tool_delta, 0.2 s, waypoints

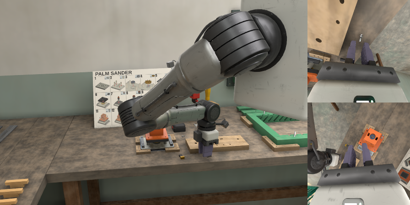R 76 344 1073, -53 71 -47, -67 0 75, 20. L 191 535 953, 0 100 0, 37 0 -93, 19. Base. Camera 564, -1 32 95, 100 2 0

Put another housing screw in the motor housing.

R500500500 L500501512500500499500 B500500500
